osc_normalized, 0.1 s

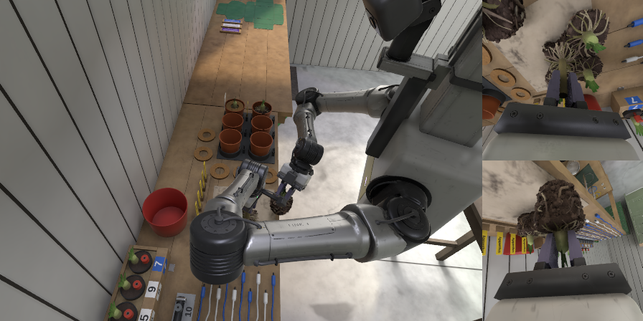R 294 64 141, 16 58 -80, -96 27 0, 20. L 383 161 145, -1 -1 -100, 17 99 -1, 13. Base. Camera 243 640 956, 23 -61 -76, -91 -41 6

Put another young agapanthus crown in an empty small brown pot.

[0.058, -0.130, 0.047, -0.001, 0.001, -0.009, 0.62, 0.000, 0.000, 0.000, 0.000, 0.000, 0.000, 1.00, 0.000, 0.000, 0.000]
